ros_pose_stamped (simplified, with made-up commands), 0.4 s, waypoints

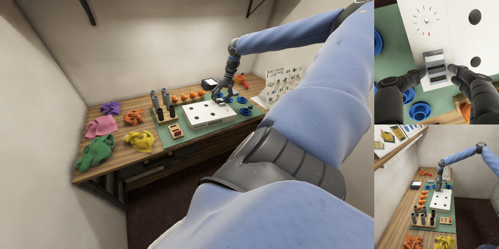R 494 -829 99, 7 11 -99, 66 74 12, 54, tips 0 -36 176, 15 35 180, -15 47 178. Base. Head -46 44. Camera 110 -69 629, 50 -51 -70, -72 -70 0
pose: {position: {x: 0.4939, y: -0.8286, z: 0.0987}, orientation: {x: 0.355, y: 0.933, z: 0.062, w: 0.012}}
gripper: {position: 0.0542}
thumb: {thumb_x: 0.0000, thumb_y: -0.0360, thumb_z: 0.1763}
index: {index_x: 0.0152, index_y: 0.0346, index_z: 0.1795}
middle: {middle_x: -0.0152, middle_y: 0.0468, middle_z: 0.1780}
base: {forward: 0.0000, left: 0.0000, turn_left: 0.000}
head: {pan: -0.802, tilt: 0.766}

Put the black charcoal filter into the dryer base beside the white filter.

pose: {position: {x: 0.4944, y: -0.8264, z: 0.1117}, orientation: {x: 0.355, y: 0.933, z: 0.063, w: 0.012}}
gripper: {position: 0.0638}
thumb: {thumb_x: 0.0000, thumb_y: -0.0437, thumb_z: 0.1762}
index: {index_x: 0.0152, index_y: 0.0428, index_z: 0.1778}
middle: {middle_x: -0.0152, middle_y: 0.0435, middle_z: 0.1780}
